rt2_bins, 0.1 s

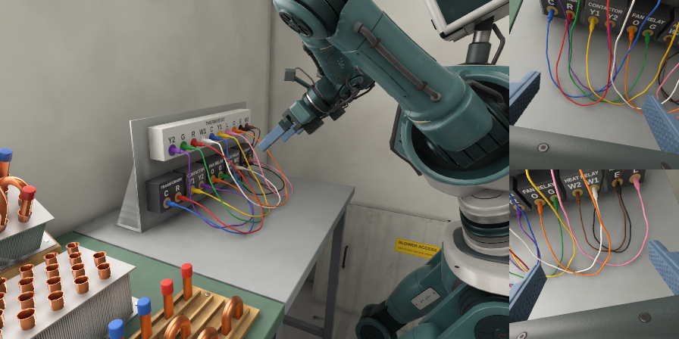R 411 -112 1091, 70 0 -72, 1 -100 0, 110. L 412 113 1090, 70 0 -71, -1 -100 -1, 110. Base. Camera 118 815 1253, 42 -86 -30, -89 -45 2

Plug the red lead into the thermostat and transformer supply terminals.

1 128 128 128 128 128 128 0 128 128 128 128 128 128 0 128 128 128
